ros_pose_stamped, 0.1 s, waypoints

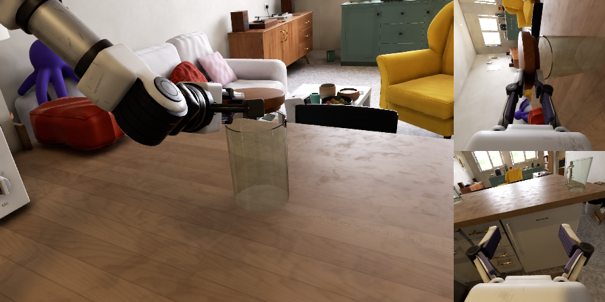R 583 -330 98, 76 64 -7, 63 -76 -14, 96. L 586 607 254, 63 71 -31, -20 -23 -95, 18. Camera 450 4 460, 17 89 -43, 97 -24 -11
right_pose: {position: {x: 0.5825, y: -0.3296, z: 0.0981}, orientation: {x: -0.704, y: -0.201, z: -0.622, w: 0.278}}
right_gripper: {position: 0.0960}
left_pose: {position: {x: 0.5864, y: 0.6065, z: 0.2538}, orientation: {x: -0.757, y: 0.284, z: -0.210, w: 0.550}}
left_gripper: {position: 0.0177}

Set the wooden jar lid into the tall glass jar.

right_pose: {position: {x: 0.5822, y: -0.3296, z: 0.0981}, orientation: {x: -0.703, y: -0.201, z: -0.623, w: 0.277}}
left_pose: {position: {x: 0.5848, y: 0.6161, z: 0.2475}, orientation: {x: -0.756, y: 0.284, z: -0.210, w: 0.551}}
left_gripper: {position: 0.0094}
